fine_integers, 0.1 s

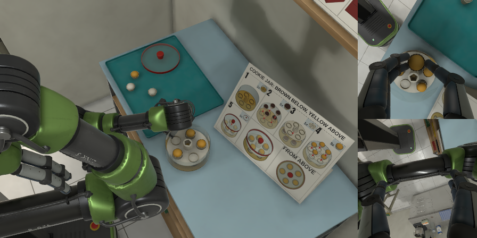R 276 -198 1496, 0 0 -100, 100 0 0, 126, tips 0 -75 146, 12 74 147, -12 74 147. L 579 211 940, -22 20 -96, 67 74 0, 29, tips 0 23 145, 12 -24 147, -12 -23 147. Base. Camera 501 -460 2037, 8 54 -84, 99 -17 -2
27593,-19806,149602,-22200,-22198,45,12610,0,-7484,14559,1152,7361,14675,-1152,7362,14675,57948,21114,94042,-10243,-26723,-1567,2899,0,2288,14498,1152,-2375,14671,-1151,-2267,14652,0,0,0

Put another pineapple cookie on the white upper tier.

27593,-19755,149608,-22211,-22209,65,12610,0,-7483,14560,1152,7360,14675,-1151,7360,14675,58412,19914,93607,-10818,-26561,-1609,1429,0,1720,14406,1152,-1890,14543,-1152,-1866,14497,2,-4,-5
